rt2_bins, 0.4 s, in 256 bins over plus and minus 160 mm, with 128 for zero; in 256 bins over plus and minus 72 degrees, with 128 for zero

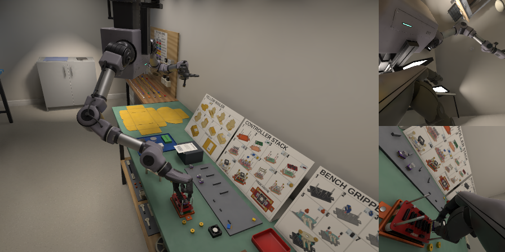R 469 -603 69, 32 -39 -86, 93 32 19, 0, tips 13 35 124, 21 55 125, 5 45 63, -12 42 56, -28 40 51. L 358 107 416, 74 -64 18, 66 65 -39, 96, tips 15 12 123, 26 -105 124, 5 -106 125, -16 -106 122, -40 -102 103. Base. Camera 535 -1269 727, -10 89 -44, 99 15 7

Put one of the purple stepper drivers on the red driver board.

0 128 128 126 128 128 128 255 128 128 128 128 128 128 128 128 128 128 128 128 128 128 128 128 128 128 128 128 128 0 128 128 128 128 128 128 128 128 128 128 128 128 128 128 128 128 128 128
